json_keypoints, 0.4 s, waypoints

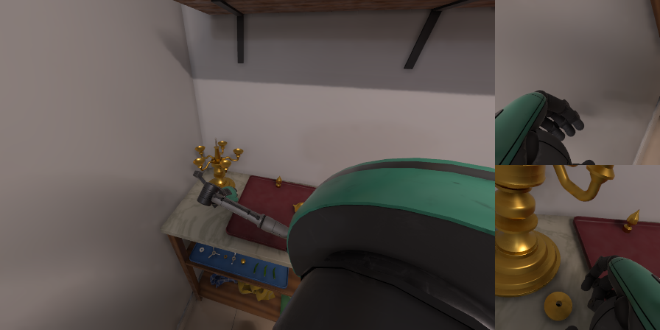R 507 -369 37, 35 -4 -94, -7 -100 1, 30, tips 16 16 107, 16 78 107, 6 44 74, -10 40 66, -21 39 60. L 268 230 -13, -3 4 -100, -100 5 3, 39, tips 15 -20 124, 21 -74 125, 4 -74 126, -12 -75 122, -28 -76 109. Base. Head -46 34. Camera 70 -63 605, 57 -59 -57, -72 -70 1
{"right": {"points": [465.5, -365.2, 149.5, 508.9, -344.7, 36.7, 505.2, -394.2, 37.2], "thumb": [15.9, 16.1, 106.8], "index": [16.1, 77.8, 107.4], "middle": [5.9, 43.6, 74.3], "ring": [-10.0, 40.3, 66.2], "little": [-21.4, 39.1, 59.7]}, "left": {"points": [271.7, 225.0, 106.6, 238.4, 231.5, -12.2, 297.2, 228.8, -14.3], "thumb": [14.7, -19.6, 124.3], "index": [21.0, -73.6, 125.4], "middle": [4.1, -73.6, 125.5], "ring": [-12.4, -74.6, 121.7], "little": [-27.6, -76.5, 109.2]}, "base": [0.0, 0.0, 0.000], "head": [-0.798, 0.595]}

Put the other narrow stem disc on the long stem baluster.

{"right": {"points": [489.2, -374.7, 110.6, 532.5, -354.3, -2.2, 528.8, -403.7, -1.7], "thumb": [16.5, 15.9, 106.9], "index": [16.2, 77.9, 107.4], "middle": [5.8, 43.6, 73.7], "ring": [-10.2, 40.3, 65.4], "little": [-20.7, 39.2, 60.0]}, "left": {"thumb": [14.8, -19.3, 124.5], "index": [20.9, -73.8, 125.5], "middle": [4.1, -73.7, 125.2], "ring": [-12.5, -75.0, 121.7], "little": [-27.5, -76.6, 109.1]}, "base": [0.1, 0.0, 0.000]}
